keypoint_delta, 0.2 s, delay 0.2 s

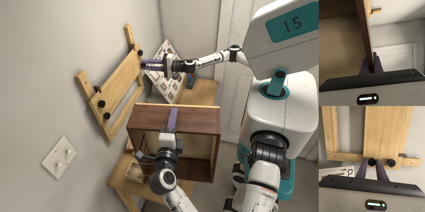R -159 640 984, -97 -1 24, 2 -100 6, 29. L -6 546 503, 18 0 98, 0 -100 0, 12. Base. Camera 1040, -8 70 71, 99 11 0

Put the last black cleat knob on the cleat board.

R497511495499444497508519523 L501498500500509500500486501 B500500500
